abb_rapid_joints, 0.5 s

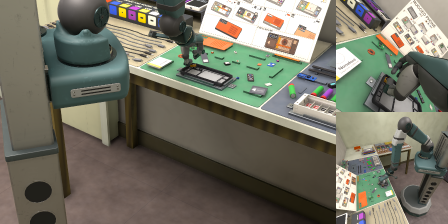R joints -37 47 126 -40 1, 450 317 29, 13 11 -99, 79 59 17, 6, tips 18 32 106, 18 62 108, 6 44 73. Torso joints 694. Base. Camera -100 -1131 767, 26 82 -51, 95 -30 0
MoveAbsJ [-37.4,46.6,126.1,-39.6,0.7], vmax, fine, tool0;
g_MoveTo 6.3;
Set_thumb [18.0,31.8,106.2];
Set_index [18.3,62.5,107.6];
Set_middle [6.4,43.7,73.3];
Set_torso [694.2];
Set_base [0.0,0.0,0.0];

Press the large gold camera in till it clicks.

MoveAbsJ [-37.2,44.0,123.7,-35.2,0.9], vmax, fine, tool0;
g_MoveTo 26.3;
Set_thumb [14.9,15.9,109.4];
Set_index [15.7,77.8,110.6];
Set_middle [6.3,43.8,73.5];
